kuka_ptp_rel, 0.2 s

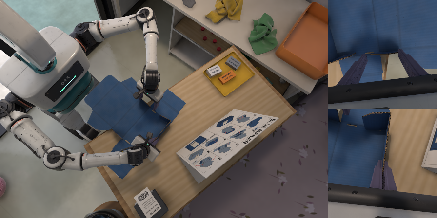R joints 93 8 -95 49 -62 68 -50, 610 44 42, 4 50 -86, 100 -7 1, 3. L joints 110 44 -102 99 -71 85 -40, 462 180 75, -2 -12 -99, -100 7 1, 87. Torso joints 208. Base. Camera 698 -98 1113, -13 27 -95, 82 57 5

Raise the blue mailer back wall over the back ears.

R: PTP_REL {A1 -0.01, A2 -0.08, A3 0.00, A4 -0.05, A5 -0.01, A6 -0.01, A7 0.03}
R: GRIP(0.0)
L: PTP_REL {A1 0.13, A2 -1.50, A3 0.63, A4 -4.05, A5 0.67, A6 1.49, A7 -2.25}
L: GRIP(86.1)
